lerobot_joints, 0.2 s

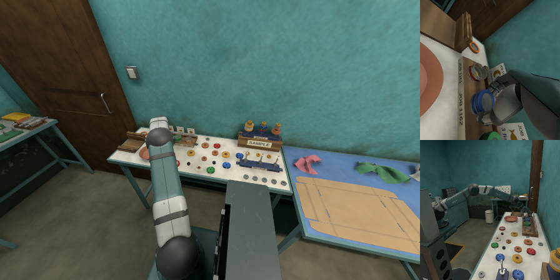R joints 61 57 58 22 -20, 433 -679 856, -12 -22 -97, 70 -71 7, 51, tips 15 14 124, 21 80 125, 4 80 125. Torso joints 534. Base. Head -79 39. Camera -44 89 1497, 14 -76 -63, -98 -19 0
{"j1.pos": 61.4, "j2.pos": 57.2, "j3.pos": 58.0, "j4.pos": 21.6, "j5.pos": -20.0, "grip.pos": 53, "thumb_x.pos": 14.8, "thumb_y.pos": 13.8, "thumb_z.pos": 124.3, "index_x.pos": 21.4, "index_y.pos": 79.7, "index_z.pos": 125.4, "middle_x.pos": 3.9, "middle_y.pos": 80.3, "middle_z.pos": 125.5, "t1.pos": 533.9, "forward.pos": 0.0, "left.pos": 0.0, "turn_left.pos": 0.0, "pan.pos": -79.3, "tilt.pos": 39.3}

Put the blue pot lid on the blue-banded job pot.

{"j1.pos": 61.4, "j2.pos": 57.1, "j3.pos": 58.1, "j4.pos": 21.5, "j5.pos": -20.0, "grip.pos": 39, "thumb_x.pos": 14.6, "thumb_y.pos": 15.3, "thumb_z.pos": 124.3, "index_x.pos": 21.4, "index_y.pos": 79.2, "index_z.pos": 125.4, "middle_x.pos": 3.9, "middle_y.pos": 80.3, "middle_z.pos": 125.5, "t1.pos": 533.9, "forward.pos": 0.0, "left.pos": 0.0, "turn_left.pos": 0.0, "pan.pos": -79.3, "tilt.pos": 39.3}
